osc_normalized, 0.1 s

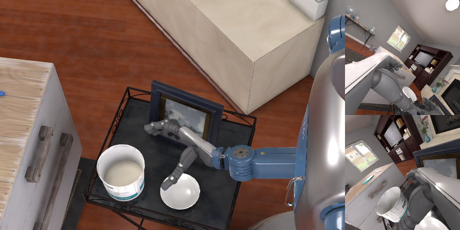R 548 -214 618, 85 38 -37, 41 -91 1, 136, tips 22 -36 163, 30 169 163, 6 169 165, -18 170 159, -40 166 131. L 492 134 766, 15 -97 -17, -96 -10 -26, 136, tips 21 15 175, 30 -148 177, 6 -149 178, -18 -150 173, -40 -147 146. Camera 315 590 2186, 11 -52 -85, -99 -16 -3

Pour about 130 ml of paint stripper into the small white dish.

[0.001, 0.002, -0.034, 0.001, 0.005, 0.002, -1.00, 0.000, 0.000, 0.000, 0.000, 0.000, 0.000, 0.000, 0.000, 0.000, 0.000, 0.000, 0.000, 0.000, 0.000, 0.000, 0.000, 0.000, 0.000, 0.000, 0.000, 0.000, -1.00, 0.000, 0.000, 0.000, 0.000, 0.000, 0.000, 0.000, 0.000, 0.000, 0.000, 0.000, 0.000, 0.000, 0.000, 0.000]
